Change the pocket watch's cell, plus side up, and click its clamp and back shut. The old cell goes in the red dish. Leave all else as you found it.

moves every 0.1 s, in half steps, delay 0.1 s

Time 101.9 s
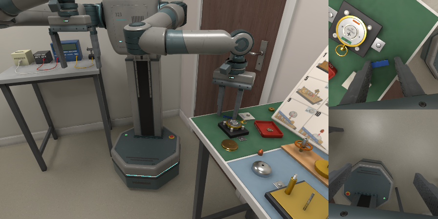C529 R418547423500600500400500509128e338498445 L556590402500600500414500551046e475522426

L498480502502466500500e498482498
L496488503500472500500
L498494500500482500500
hold
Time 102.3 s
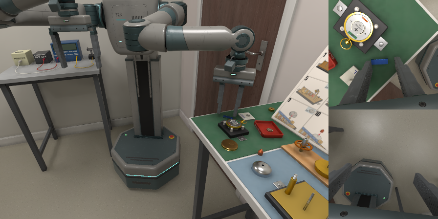C529 R418547423500600500400500509128e338498445 L556587402500600500407500538046e475519426

hold
hold
hold
L506506499500510500500
L512512496500516500500
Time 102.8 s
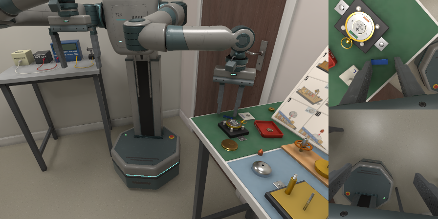C529 R418547423500600500400500509128e338498445 L556588402499600500407499536046e475519426

L512518496500516500500
L508520497
hold
hold
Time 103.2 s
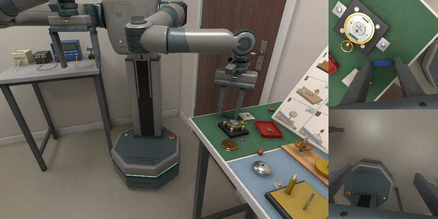C529 R418547423500600500400500509128e338498445 L557590401499600501410499543046e476520426

hold
hold
L499500504500508500500
L495500507500512498500
L495500507500512498500
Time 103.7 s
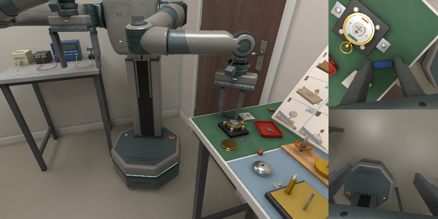C529 R418547423500600500400500509128e338498445 L557591401500600500410499544046e476521426

hold
L498498502
hold
hold
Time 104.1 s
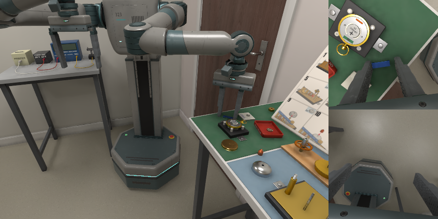C529 R418547423500600500400500509128e338498445 L556591402501600500412500548046e475522426

L504498499
L508498497498500502500
hold
hold
L502498502500500500500
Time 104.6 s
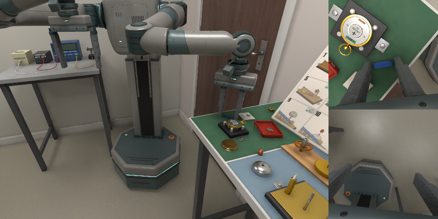C529 R418547423500600500400500509128e338498445 L557591401500600500412500548046e476521426

hold
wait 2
L500500502500500500460
L500500502500500500460
L500498502500500500460
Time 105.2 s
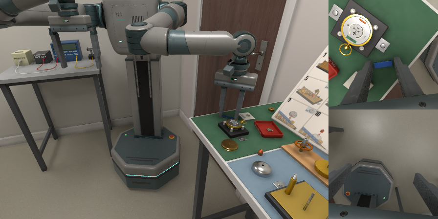C529 R418547423500600500400500509128e338498445 L557591401500600500412500548035e476521426

L500498502500500500490
L500490502500506500490
L500472502500516500490
L500454500500530500500
L499440496500540500500
